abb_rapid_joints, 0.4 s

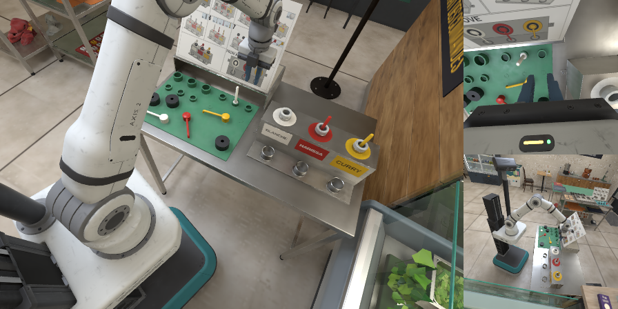R joints -11 35 88 -1 57 -8, 641 111 170, 0 -1 -100, 33 -95 1, 22. Torso joints 445. Base. Camera 124 -259 687, 41 32 -85, 72 -69 9
MoveAbsJ [-10.9,35.0,87.8,-0.5,57.3,-7.9], vmax, fine, tool0;
g_MoveTo 22.4;
Set_torso [445.4];
Set_base [0.0,0.0,0.0];

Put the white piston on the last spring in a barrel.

MoveAbsJ [-16.0,38.7,88.0,-0.2,53.3,-3.0], vmax, fine, tool0;
